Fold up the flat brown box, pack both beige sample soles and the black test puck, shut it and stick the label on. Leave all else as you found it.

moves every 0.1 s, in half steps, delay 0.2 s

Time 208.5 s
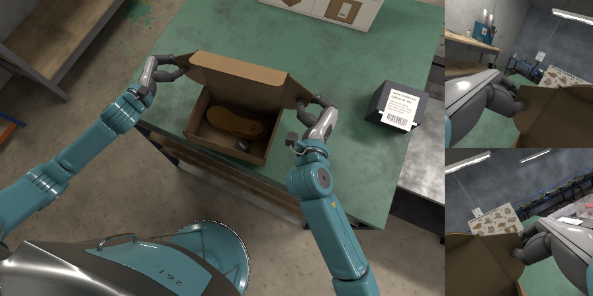C570 R537634326468537587592491538000t515541623i522553624m504556624e552638209 L461634356583537542542510410000t515461623i522449624m503446625e376642273

R437502485510526503500 L536502449505474492500
R434504497508520501500 L546504453505480492500e569524459
R436510499508516501500t504526487i497481490m500494498 L545510457504484494500t502471485m501507497e550512478
R440516495508514501500i497480490m500497499 L539516459504486494500e533506487
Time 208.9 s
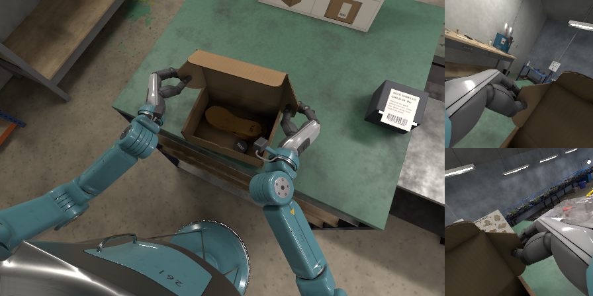C570 R528634322488532594598490516000t516541622i522553624m504552622e535647211 L465634346573532561561510421000t517461623i522448624m504450622e390649261

R449526486504508500500 L529524456502492496500e513504491
R458536477500502502500 L518536453500498498500e493504485
R464546473498498502500t501527485i497477489m501493496 L507548456498502500500t502472485i497523489e484506477
R470554474 L503554462e480506472
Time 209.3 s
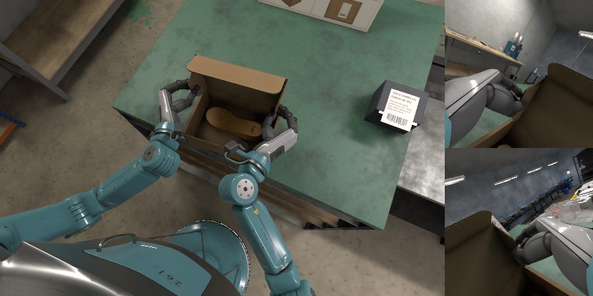C570 R521636319500527596599489503000t518542623i522558625m504555624e525650210 L469636339566527571571511430000t517460623i522444625m503447625e393650258

R478560476496494502500 L500560470496506502500e478506474
R485562481 L498562478e476502478
R491550489t501525487m500492496 L499550486e481500486
R492528499
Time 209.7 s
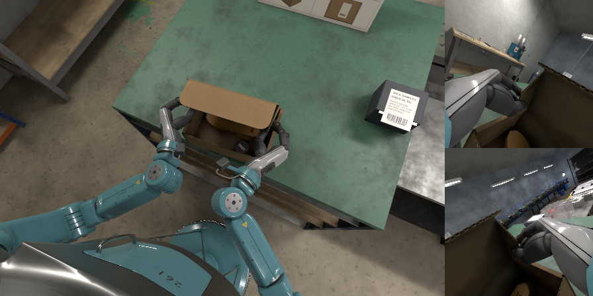C570 R518645312502526597599490501000t518543622i523559626m504555624e524651202 L466646332564526572572511432000t517459623i523443626m503447625e388651252

hold
hold
R496504506496492502500t501518491i497483493m501495497 L506508500496498502500
R502500504498490502500t500506498i499495498m500498499 L504508502496490502500
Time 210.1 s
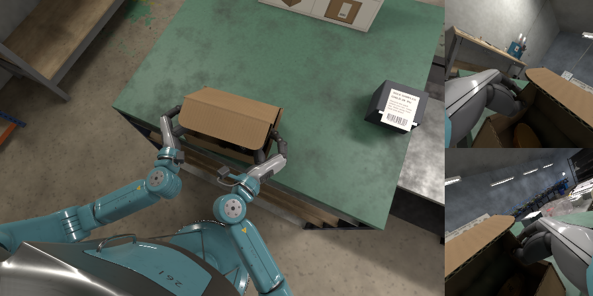C570 R518649310501526596599490502000t518542622i523558625m504555623e524651201 L465650331565526572572511431000t517459623i523444626m503447625e387651251

R506496504498490500500t500499500i500501500m500501500 L502508502496486502500
R506492502498492500500t500499500i501502500m500502500 L500508502498486502500
R504492502t500499500i501502500m500502500 L500508502498490502500
Rt500498500i501502500m500503500
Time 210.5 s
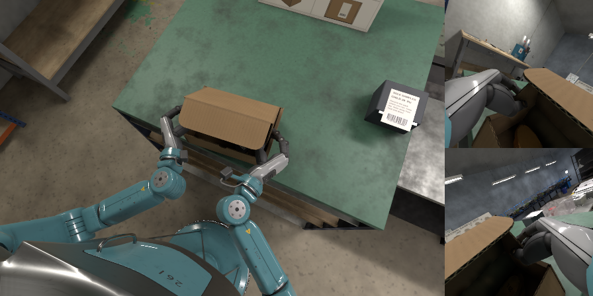C570 R519649311497527596599490506002t517541623i522559625m504556624e527651200 L464650331558527577578510438000t517459623i523445625m503448624e393652250

Rt500494500i500504500m500505500
Rt499492501i499504500m500505501
Rt498493501i498502500 Li497520490
Rm500502501
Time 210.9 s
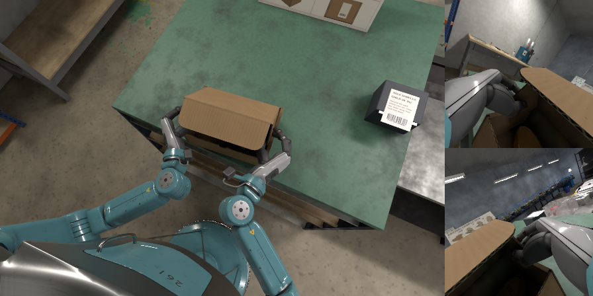C570 R519648311496528596599490507009t517537623i523563625m504560624e528651200 L464650331555527579580510440000t517459623i522446625m503448624e394652249

Rt499498501i499499500
Rt499498501m500501501
R495504486 L500506502498498500500
R483508459e505500466 L500506500498492500500
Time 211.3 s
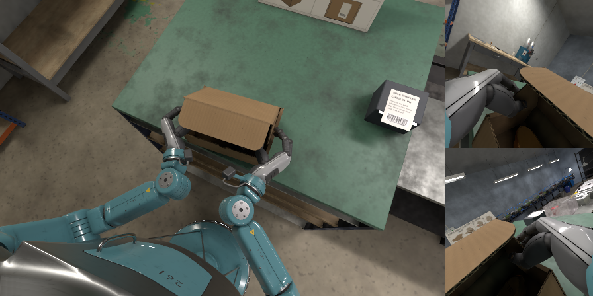C570 R519648311496528596599490507017t516531624i521563625m504563625e528650200 L464650331555527579580510440000t517459623i521446625m503448624e394652249

R485506439 L500506500498490502500
R499498436 L502506500498492502500
R521490441
R542484451
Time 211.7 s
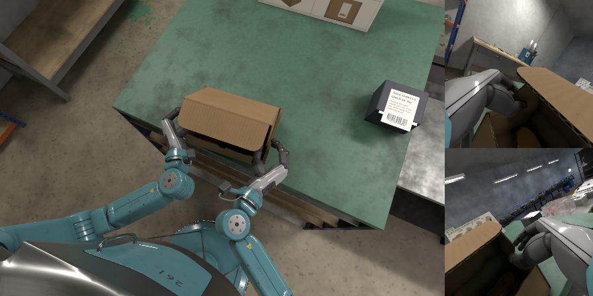C570 R517649300496528596599490507018t515530624i521563625m504563625e529650191 L464650331551527582583510445000t517459622i521446625m503448624e397652248

R541486467
R521494486
hold
R500500502500500500500 L500506502498500500500
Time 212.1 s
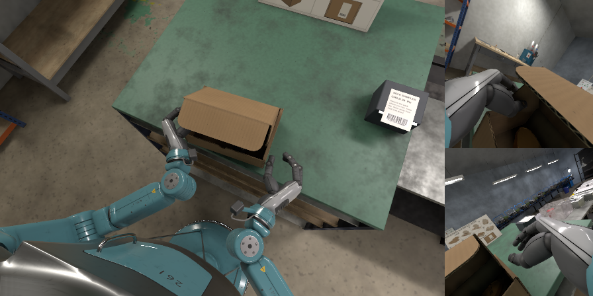C570 R524646292496528596599490507018t515530624i521563625m504563625e536647183 L464650331550527582583511446000t517459622i521446625m503448624e397652248

hold
hold
R510482501491490491500t500495500i500505500m500505500e536486505
R520462502483482483500t500489500i500511500m500511500e566472507
R524452504480476476500t500485500i500516500m500516500
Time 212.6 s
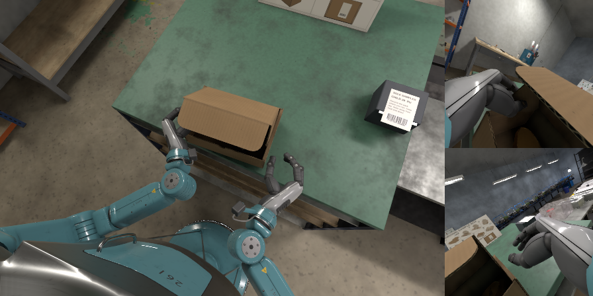C570 R524646292495528596599490508018t515530624i521563625m504563625e538646183 L464650331550526582583510446000t517459622i521446625m503448624e397652248

R519454508478476476500t500486500i500515500m500515500
R515460511478476476500i500509500
R515466517478476478500t500495500
R514470525480476478500
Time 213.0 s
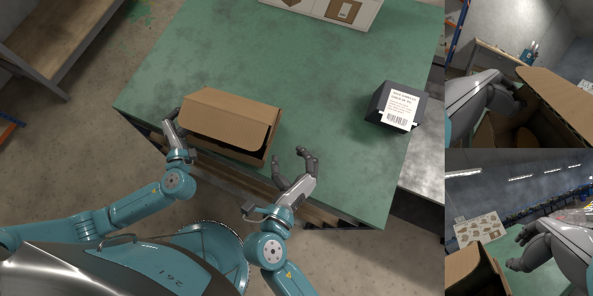C570 R528637293486544589593476527051t515515625i521580626m504580626e553638186 L464650331550526582583510446000t517459622i521446625m503448624e397652248

R512472529480476478500
R510470529478478478500
R506466529476478478500
R500460526473478480500e540452557
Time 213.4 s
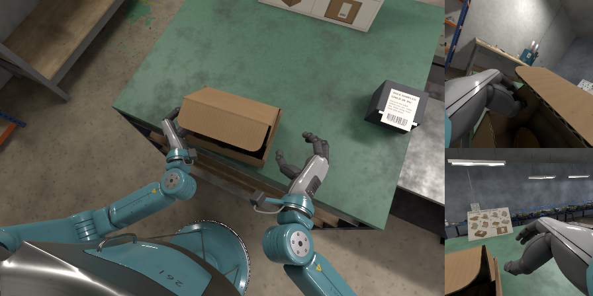C570 R530631298480560577582468547056t515512625i521582626m504583625e563630194 L464650331550526582584510446000t517459622i521446625m503448624e397652248

R494458520473478480500e533450561
R489456513473478480500
R483458509473478480500
R479460512475478480500
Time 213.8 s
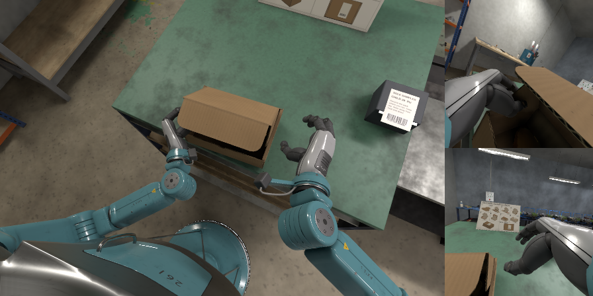C570 R530624302479576561568467565056t515511625i521582626m504583625e570620207 L464650332550526582584510446000t517459622i521446625m503448624e397652248

R479468518475478482500
R478474522473478482500
R476480524473478480500
R472484524475478480500
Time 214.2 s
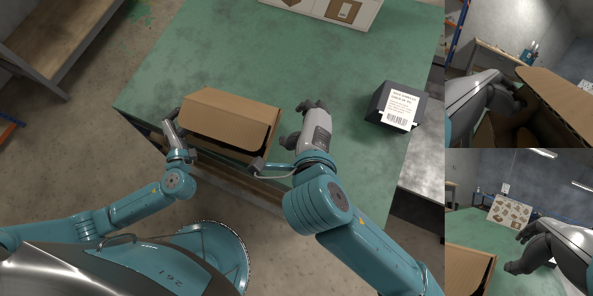C570 R526616304483589543552472580056t515511625i521582626m504583625e570613221 L464650332550526582584510446000t517459622i521446625m503448624e397652248

R464492523475482480500
R436506523475490480500
R406520523477500482500
R392532518481504482500e412490595
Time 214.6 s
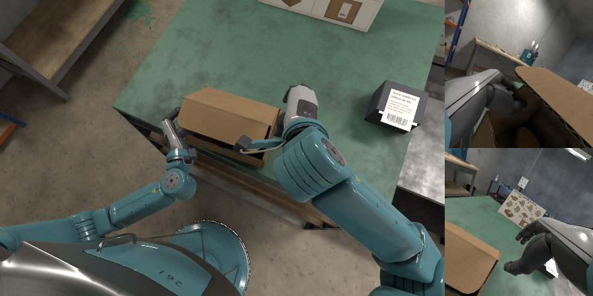C570 R520614308492597523537481591056t515511625i521582626m504583625e564607238 L464650332550526582584510446000t517459622i521446625m503448625e397652248

R399536510485504487500e422486576
R439526505491502491500e453488542
R478510502
hold
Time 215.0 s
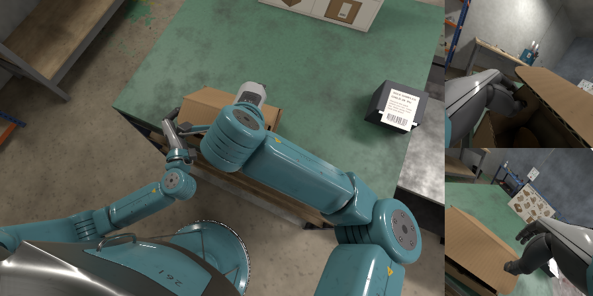C570 R499621310503599510536489593056t515511625i521582626m504583625e548605254 L464650332550526582584510446000t517459622i521446625m503448625e398652248

hold
R504516504500500502500
R503534508498502502500
R505542510496502502500
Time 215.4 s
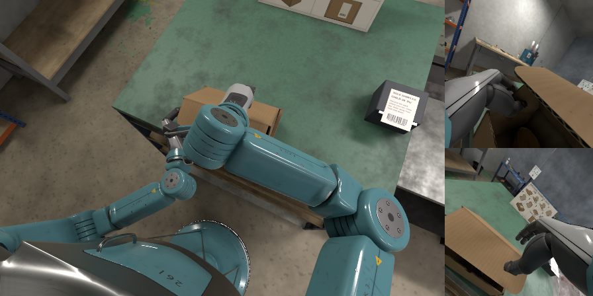C570 R498621311504599510536490593056t515511625i521582626m504583625e548605253 L464650332550527582584510446000t517459622i521446625m503447625e397652248

R503540512496502502500 Lt501473486
R505538514
R507536519
R510534525 L502504500
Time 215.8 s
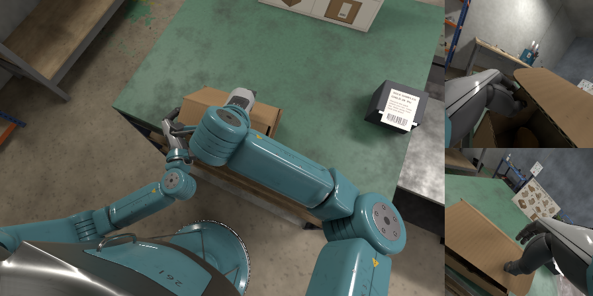C570 R499630313503600507538493592057t515511625i521582626m504583625e548609252 L464650332550527582584510446000t516459622i521446625m503447625e397652248

R512530527498500502500
R509520519t501502500
Rt501503500
Rt501504500
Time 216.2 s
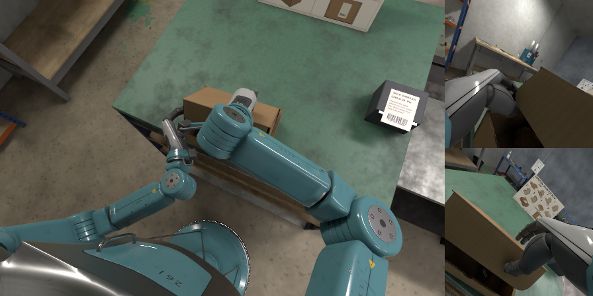C570 R501636317502600505538494592059t514509624i521582626m504583625e548611251 L464650331550527582583510446000t516459622i521446625m503447625e397652248

Rt501505500
Rt501502500i500497500m500497500 Lt501480491i499515493m501507496
Rt501505500m500498500 L500496500498502500500t500493497i500505498m501502499
R500504502t501515499i499491499m500495499 L500492500498504500500t500501500i500499500m500499500
R500504500502500498500t502526497i499486498m500493499 L502492502t500501500i500499500m500499500
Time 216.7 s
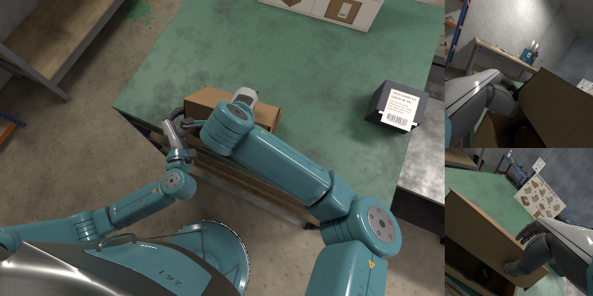C570 R501636318502600505538494592058t514509624i521581626m504582625e548611251 L464650331550527582583510446000t516459622i521446625m503447625e397652248

Rt502520498i500489499m500495499 Lt500501500i500499500m500498500
Rt502513499i500490499m501493499 L500496500t500502500i500498500m500498500
Rt501502500i500495500m501497500 Lt500506500i500495500m500493500
Rt500498500i500497500m500498500 Lt500508501i500493500m500492500
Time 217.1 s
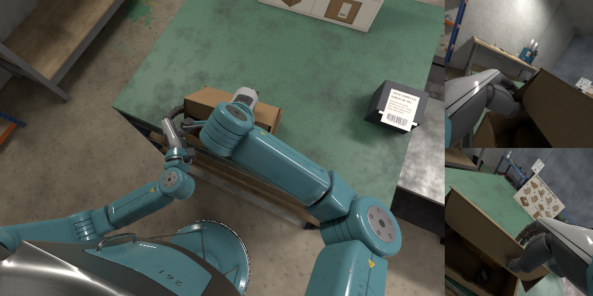C570 R501636318503600507538493592042t515521624i521576625m504578625e548611251 L464649332552528581583510444002t516461623i521443625m503445625e397652249

Lt500506501i500495500
Ri500498500m500499500 Lm501497500
Rt500501500i500499500 Lt500502501
Rt500501500
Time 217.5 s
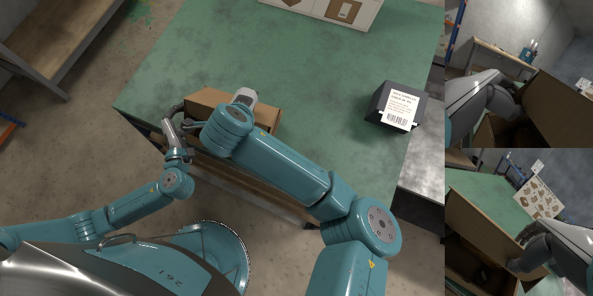C570 R501636318503600507538493592047t515516624i521576626m504578625e548611251 L464649331552528581582510444017t515468624i521437625m503437625e397652248

Rt500501500i500499500m500499500
Rt500501500i500500499m500500499
Rt500501500m500501500
hold
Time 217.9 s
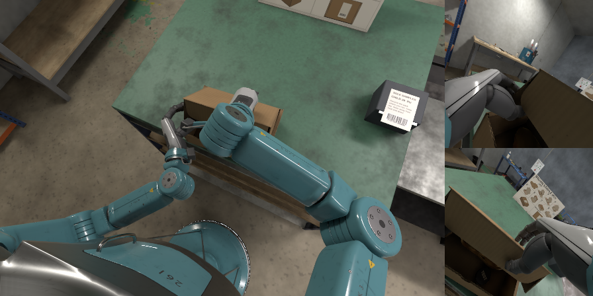C570 R501636318503600507538493592049t515514624i521577626m504578625e548611251 L464649331552528581582510444018t515470624i521437625m504437625e397652248

Rt500501500i500500501
Rt500501500m500499500
L497500492
Ri500499500 L487500465
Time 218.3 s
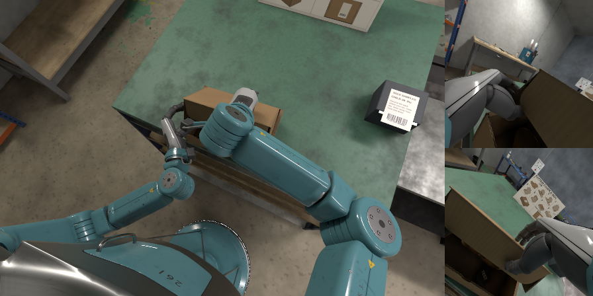C570 R501636318503600506538493592051t514513624i521578625m504579625e548611251 L464649331552528581582510444018t515470624i521437625m504437625e397652248

L470500446e460504467
R500502500 L450496448
Rt500503500i500498500 L436492467500502502500
R500502500502500500500t500504500 L432488493501506508500
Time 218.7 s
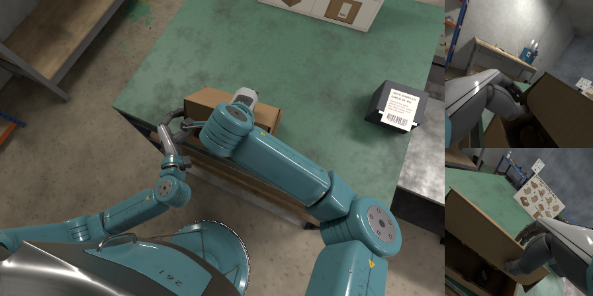C570 R501636318503600506538493592052t514512624i521578626m504579625e548611251 L460649323552528581582510444018t515470624i521437625m504437625e389653243

Ri500497500 L437486513503510516500
R500504498504500498500 L446484526502514526500e423478530
R498506498506500496500i500498500 L453484530502518530500
R498510496506500496500 L459484531501520532500
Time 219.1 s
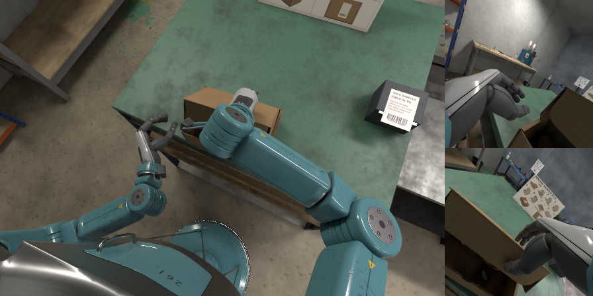C570 R501636318502600508538492592052t514512624i521578626m504579625e548611250 L446646323554531578578517440018t515470624i521437625m504437625e373649244

R498510494506500496500t500503500i500499500 L466484529501520532500
R499512492506500496500t501503500 L474488524503520532500
R497518490510500497500e507506490 L483492517502518528500
R495526486519500491500 L491496507501510516500
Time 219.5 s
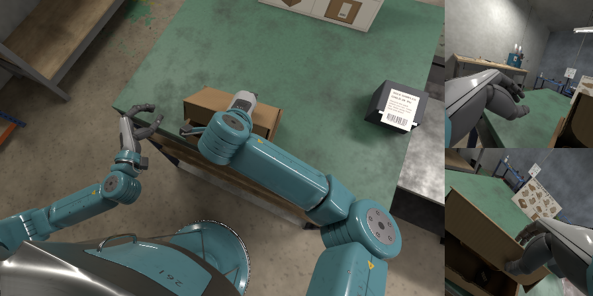C570 R501638317505599512538487592052t514512624i521578626m504578625e549613249 L438643328556544571562534430018t515470624i521437625m504437625e359642252

R493534481527500488500 L498498502500504506500
R494542479529500488500
R493540483527500490500 L500500502500502504500
R495528488519500493500t500504500 L500500502499508514500
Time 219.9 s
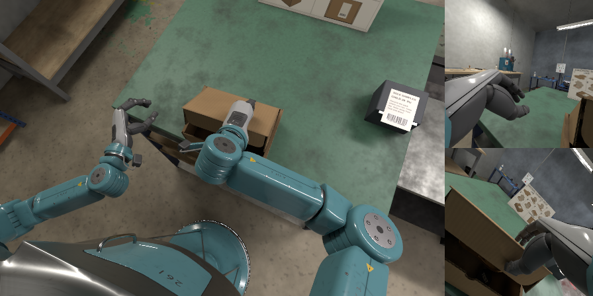C570 R500643314511596527536471588052t514511624i521578626m504578625e550617245 L437643330555549567553541426018t515470624i521437625m504437625e356639254

R496518494510500497500 L498496504498514526500e474472530
R498512498506500498500t500505500i500497499m500498500 L494494506498518530500
R498510498502500498500t500506500i500496499 L489494507498520532500
R500510498502500498500t501507500 L485494509497520534500
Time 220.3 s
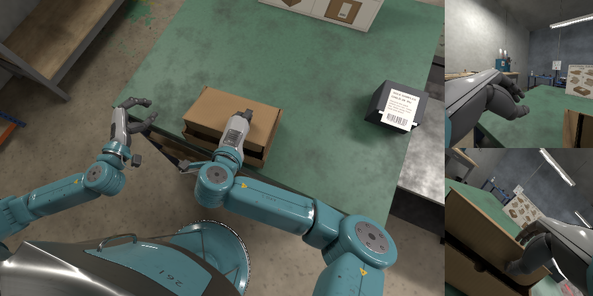C570 R499647312515591539535458584053t514511624i521578626m504579625e550620242 L436642330553556563543547422018t515470624i521437625m504437625e351634259

R500510498t501508500i500496500m500497500 L481492513497520534500
R500508498502500500500 L479490512498520532500
R500508498502500498500 L475490514498520532500
R500508498502500498500t500506500 L471488516497520534500
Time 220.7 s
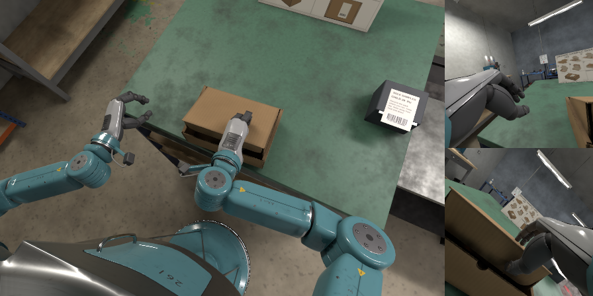C570 R499648312517590541534456583051t514512625i521578625m504579625e549621242 L433642332547570555518553417018t515470624i521437625m504437625e343624266

Rt500504500i500497500m500498500 L467488517497520534500
R500506500502500500500i500498500 L465486517498520532500
R500506498t500503500 L460486519498520532500
R500506498502500500500 L456484521498520532500
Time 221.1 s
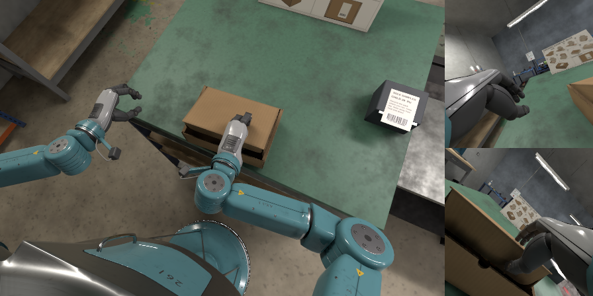C570 R498649312518589543534454582051t514513625i521578626m504579625e549622241 L426640334536581547493553415018t515470624i521437625m504437625e335608271

R500504500502500498500t500504499i500497499 L454484522495520534500
R500504500502500498500t500505499i500496499m500497499 L450484524495518534500
Rt500506499 L456486521498516528500
Ri500496500 L475492512
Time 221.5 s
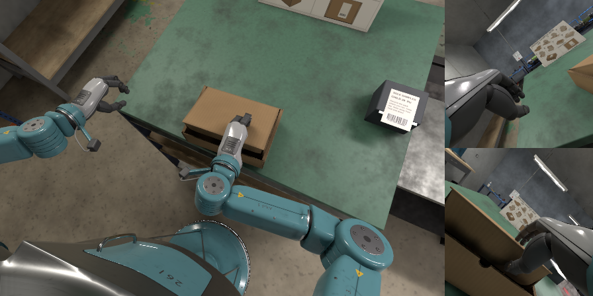C570 R498649311518587545533452581052t514512625i521579625m504580626e549622241 L416637339521589541469546417018t515470624i521437625m504437625e330590272

R500502500500500500500 L494498504500504504500
Rt500505500i500497500 L500500500
Rt500504500
R500502498496500502500t500502500i500498500m500498500
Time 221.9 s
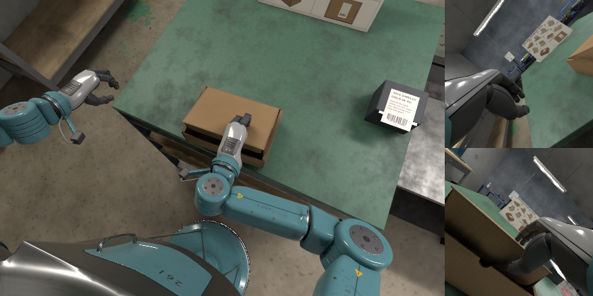C570 R498649311519587546533451581051t514513624i521578625m504579625e549622241 L411635341515591539459542419018t515470624i521437625m504437625e329585272

R498500496490500505500t500501500i500499500m500499500
R497500492483500507500t500499500i500501500m500501500
R495500490479500508500i500501500m500501500e501490508
R495504490477500508500t500499500i500501500m500500499
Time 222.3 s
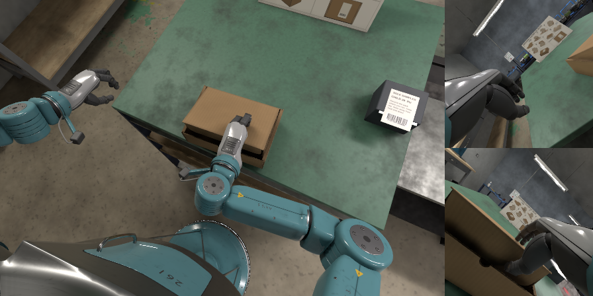C570 R498649311517589542534455583055t514511624i521580626m504581625e549622241 L411635341515591539459542419018t515470624i521437625m504437625e329585272

R497512492475500510500t500499500m500500499
R497526492475500512500t500496500i500505500m500503500
R497532492477500510500t501497500i500506500m500504500
R498532496481500507500
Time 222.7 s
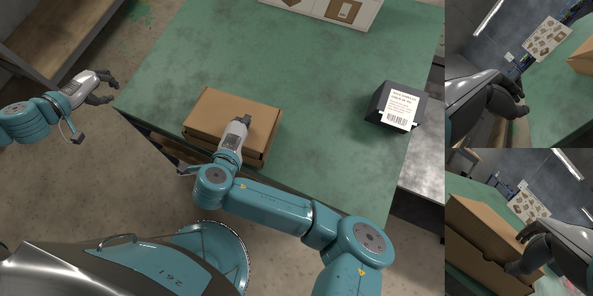C570 R497651308511596526537472589060t514509624i521583626m504585625e549621242 L411635341515591539460542419018t515470624i521437625m504437625e329585272

R500530498490500503500i500501500
R500522500
R500516498m501500501
Ri500498500
